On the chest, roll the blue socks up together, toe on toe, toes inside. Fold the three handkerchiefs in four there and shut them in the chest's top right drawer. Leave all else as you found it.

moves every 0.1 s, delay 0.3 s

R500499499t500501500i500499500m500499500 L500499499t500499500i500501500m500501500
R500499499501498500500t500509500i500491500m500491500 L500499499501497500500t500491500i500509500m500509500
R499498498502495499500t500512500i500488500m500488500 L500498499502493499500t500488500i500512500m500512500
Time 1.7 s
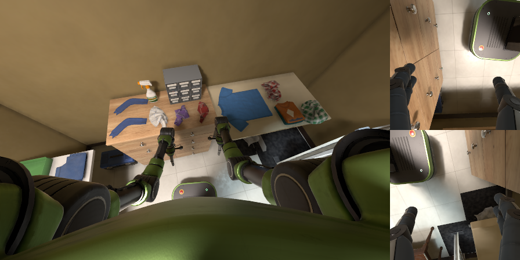C563 R544738340500600500493500600126t500425646i512574647m488574647e551649277 L458738320500600500507500400126t500575645i512426647m488426647e446652257

R498497497504491499500t500511500i500489500m500489500 L499497498503488499500t500489500i500511500m500511500
R497496496505489499500t500510499i500490499m500490499 L499496498503485499500t500489500i500511500m500511500
R497495496506488499500t500511500i500489500m500489500 L498495497503484499500t500489500i500511500m500511500
R497494496506488498500t500511500i500489500m500489500 L498494498503483498500t500489500i500511500m500511500
R496494497506487498500t500512500i500488500m500488500 L498494498504482498500t500489500i500511500m500511500
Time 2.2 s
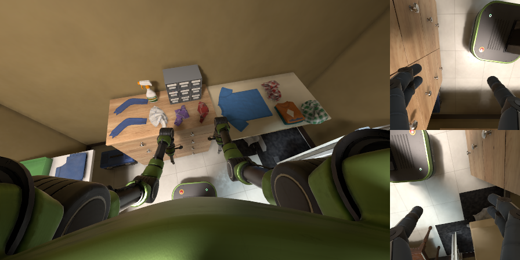C563 R544737339501600502489498599108t500437646i512562647m488562647e550650276 L458738320501600502513502401109t500564646i512438647m488438647e445653256

R496493497506487498500t500511500i500489500m500489500 L498493498504482498500t500489500i500511500m500511500
R496492497506486498500t500511500i500489500m500489500 L498492498504481498500t500489500i500511500m500511500
R496491497506486498500t500512500i500488500m500488500 L498491498504481498500t500489500i500511500m500511500
R495491497506486498500t500505500i500496500m500496500 L498490498504480498500t500499500i500501500m500501500
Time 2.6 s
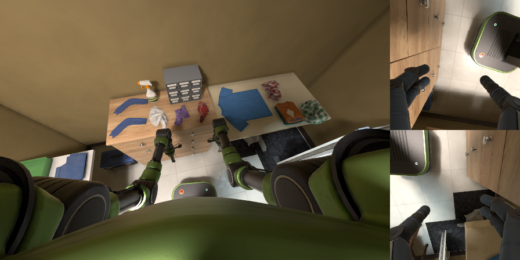C563 R543736339501600508476493597082t500450646i512549647m488549647e550651270 L458736320501600505531504405083t500551646i512451647m488451647e444653252

R495490497507486498500t500520495i500484497m500484497 L498490498504480498500t500487498i500511499m500511499
R494489498507485498500t500504499i500497499m500497499 L498489498505480498500t500495500i500504500m500504500
R494489498507485498500t500519495i500484497m500484497 L498489498505479498500t500498500i500502500m500502500
R494488498507485498500t500494502i500503501m500503501 L498488498505479498500t500483496i500514497m500514497
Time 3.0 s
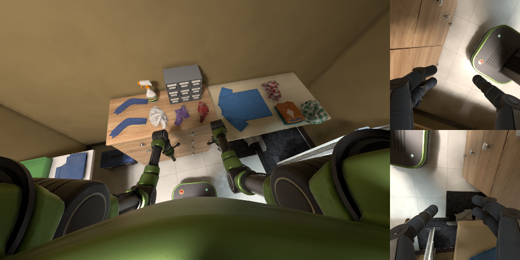C563 R542734338502599514463488592058t500462646i512537647m488537647e550652265 L457734320502600509548507412060t500539646i512462647m488462647e444654246

R494488497507485498500 L498487498504478498500t500501500i500501500m500501500
R493487498507484498500 L498486498505478498500t500503500
R493487497507484498500i500504501m500504501 L497486498505478498500
R493485498506483498500 L497485499503478498500
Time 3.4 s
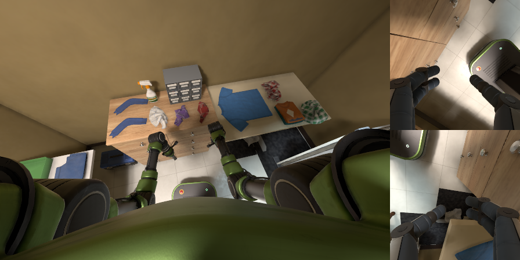C563 R540730338501598522447482583032t500476643i512525645m488525645e551653259 L457730320501599515568510428046t500531645i512468646m488468646e444654240

R493485498504483497500i500501500m500501500 L497485500501478497500
R492483500502483496500 L497483501499478497500
R491482501501483495500 L496481502498477497500
R490479503501483494500 L496479503498477497500
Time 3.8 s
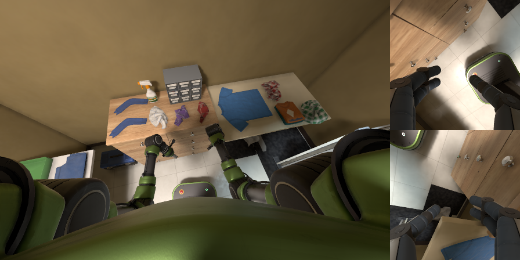C563 R537726338499596529433478570049t500466645i512533647m488533647e552654253 L456726320499598520584512447049t500533645i512468647m488468647e444654233

R490478503501483494500 L495478504498477496500
R489476504501483494500 L495477505498478496500
R489475504500483494500 L495476506497478496500
R488475506500483495500 L495475507497478496500
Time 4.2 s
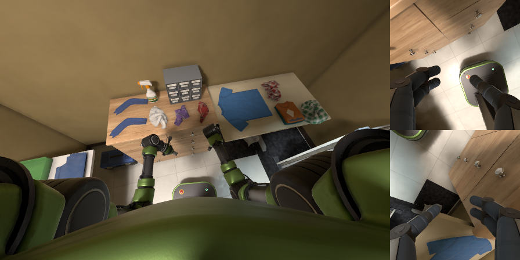C563 R535721338498595531420480556050t500466645i512533647m488533647e553654251 L455720321497598517595508469049t500534645i512468647m488468647e444653231

R488475507500483495500 L495474508497478497500
R488475507501483495500 L495475507498478497500
R487475507501483494500 L495475508498478497500
R487476507501483495500 L495476507498478497500
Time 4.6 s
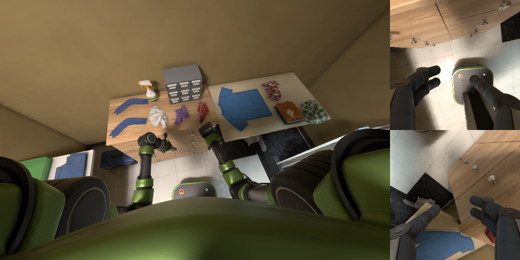C563 R531713340498595531409485540050t500466645i512533647m488533647e553654252 L453713323498599514600503492049t500534645i512468647m488468647e445653230

R486477507501484495500 L495477507498479496500
R486478508500484495500 L495478508498480497500
R486479509499484495500 L495479508497480497500
R485480510497484495500 L496480508497480498500
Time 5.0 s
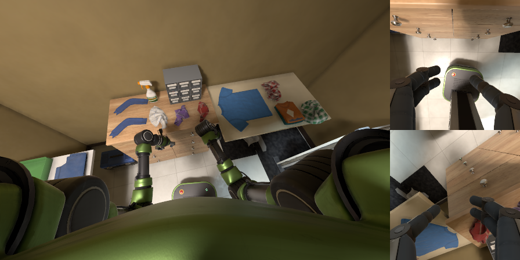C563 R527705343498595531403491522050t500466645i512533647m488533647e552654253 L451705325498599511599500516049t500534645i512468647m488468647e445653230

R485481512497484495500 L496481509497480499500
R483482513497484496500 L496482509497481499500
R483482514497485496500 L496482509497482499500
R482483515496485496500 L496483509497482499500
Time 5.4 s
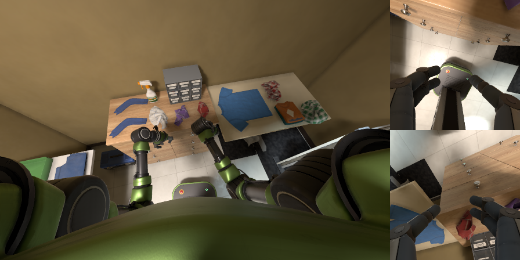C563 R523699346498596529400496505050t500466645i512533647m488533647e550654256 L450699328500600507592497538049t500534645i512468647m488468647e445653232

R482483516496486496500 L497484509497483499500
R482484516497486496500 L497484509497483499500
R482485516497487496500 L497484510497484499500
R486488512498489497500 L497488507498487500500
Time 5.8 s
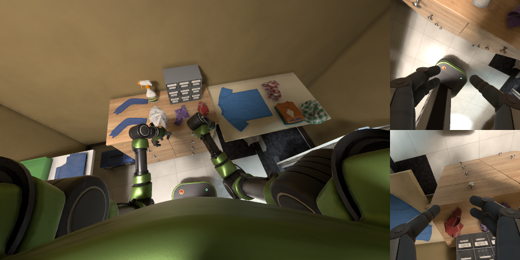C563 R517693350498597525401501488050t500466645i512533647m488533647e546653261 L448693331500600504583498556049t500534645i512468647m488468647e444654234

R491492508 L499492504
L500496501
L501498499500499500500
hold
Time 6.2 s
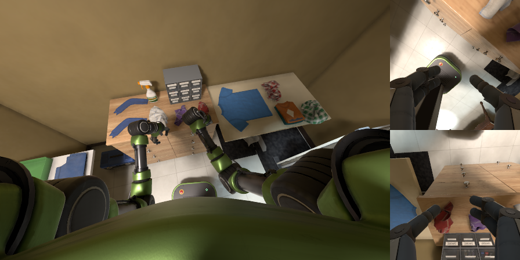C563 R512689355498598521404504474050t500466645i512533647m488533647e542651267 L447689334500600500571500570049t500534645i512468647m488468647e444654238

hold
hold
hold
hold
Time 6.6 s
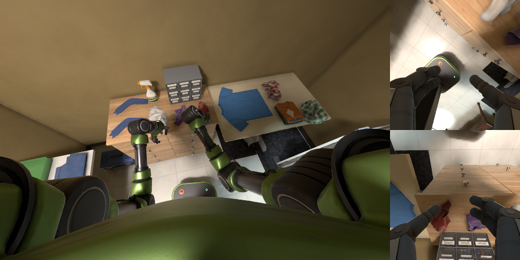C563 R511688356499598521404505471050t500466645i512533647m488533647e541651268 L447688334500600500569500572049t500534645i512468647m488468647e444654238

R501499498 L500499498
hold
hold
hold
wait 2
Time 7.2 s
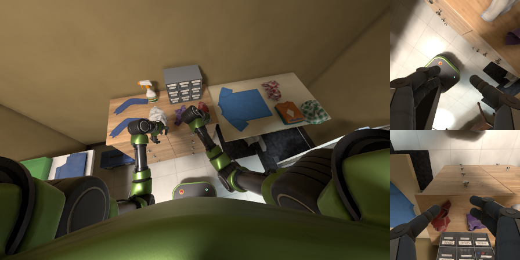C563 R511688356498598521404505471050t500466645i512533647m488533647e541651268 L447688334500600500569500572049t500534645i512468647m488468647e444654238

B502505501
B506514502
B511524504
B516533506
B520541508
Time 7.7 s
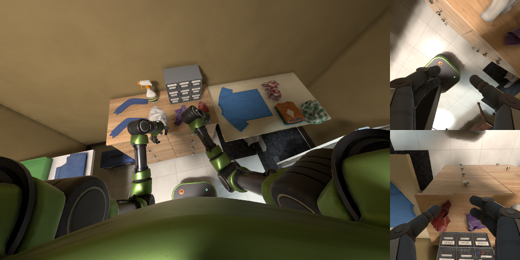C563 R511688356498598521404505471050t500466645i512533647m488533647e541651268 L447688334500600500569500572049t500534645i512468647m488468647e443654238

B523548508
B525554509
B527558510
B528562511
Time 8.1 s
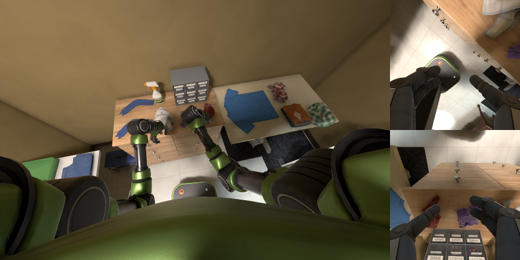C563 R510688356498598521404504471050t500466645i512533647m488533647e539651269 L446688334500600500569500572049t500534645i512468647m488468647e442654239

B529564511
B530565512
R499499499 B530563512
B529561511
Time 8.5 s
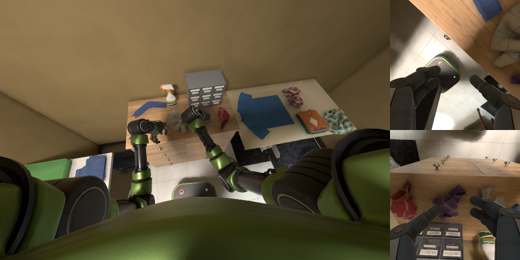C563 R511688356498598521404505471050t500466645i512533647m488533647e541651268 L447688334500600500569500572049t500534645i512468647m488468647e444654238

B527557510
B524552509
B521546508
B518539507
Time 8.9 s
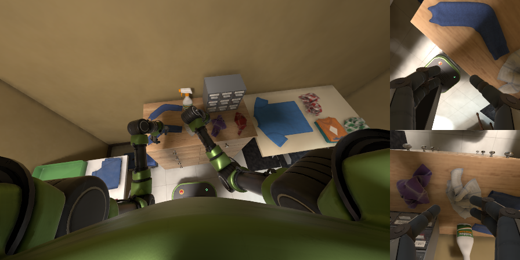C563 R511688356499598521404505471050t500466645i512533647m488533647e542651268 L448688334500600500569500572049t500534645i512468647m488468647e445654238

B514530505
B510521504
B506512502
hold
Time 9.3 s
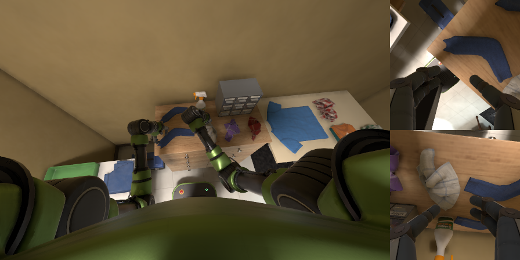C563 R512688356499598521404505471050t500466645i512533647m488533647e543651267 L448688333500600500569500572049t500534645i512468647m488468647e445654237

hold
hold
hold
hold
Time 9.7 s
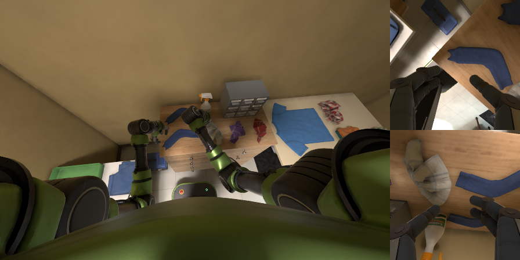C563 R512688355499598521404505471050t500466645i512533647m488533647e543651267 L448688333500600500569500572049t500534645i512468647m488468647e446654237

hold
hold
hold
hold
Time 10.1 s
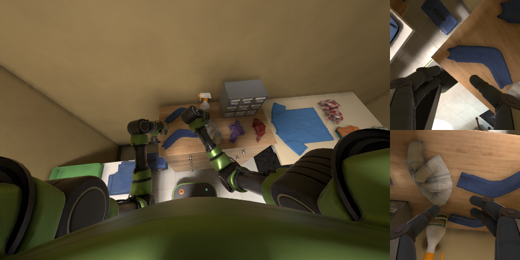C563 R511688356498598521404505471050t500466645i512533647m488533647e541651269 L447688334500600500569500572049t500534645i512468647m488468647e443654238

hold
R502499499 L502499499
R503499499 L502499500 B500500502
R505500499500501500500 L504500502500501500500 B500500505
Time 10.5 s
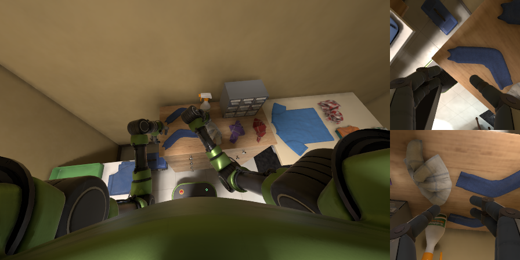C563 R511688356499598521404505471050t500466645i512533647m488533647e541651268 L447688334500600500569500572049t500534645i512468647m488468647e444654238

R508500498500502500500 L507500503500502500500 B500500508
R512500497500503500500 L510500503500503500500 B500500511
R515499497500503500500 L513499504500503500500 B501500513
R518499496500504500500 L515499504500504500500 B501500516
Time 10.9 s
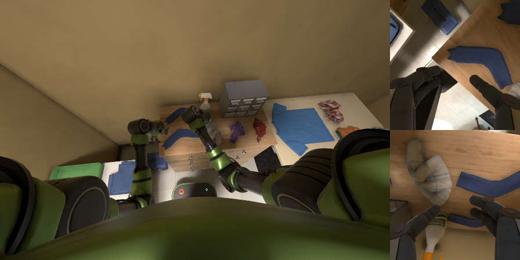C563 R511688356498598521404505471050t500466645i512533647m488533647e541651268 L447688334500600500569500572049t500534645i512468647m488468647e444654238

R521499496500505500500 L518499506500504500500 B501500518
R523500496500505500500 L520499507500505500500 B500500520
R525500494500505500500 L522499507500506500500 B500500521
R526499494500506500500 L523499507500506500500 B500500522
